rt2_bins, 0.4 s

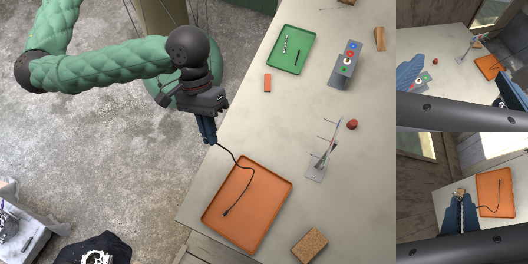R 953 -216 496, 64 -14 -76, -70 -51 -50, 6. L 641 367 437, 88 -27 -38, -19 -96 23, 110. Camera 1214 -307 1230, -36 9 -93, 45 89 -9

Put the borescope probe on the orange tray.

0 125 138 93 160 125 79 242 128 128 128 128 128 128 0
